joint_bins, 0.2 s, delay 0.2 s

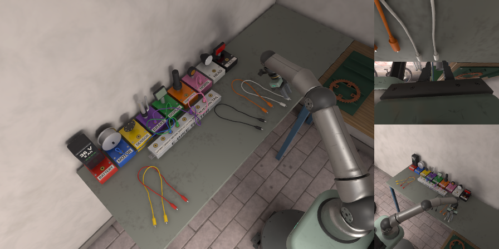R joints 33 66 6 49 -29 96 -35, 515 -381 41, -60 -12 -79, 20 -98 0, 28. Torso joints 513. Camera 277 479 1117, 39 -32 -86, -72 -69 -7

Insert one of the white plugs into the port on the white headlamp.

128 130 128 128 128 126 129 65 128
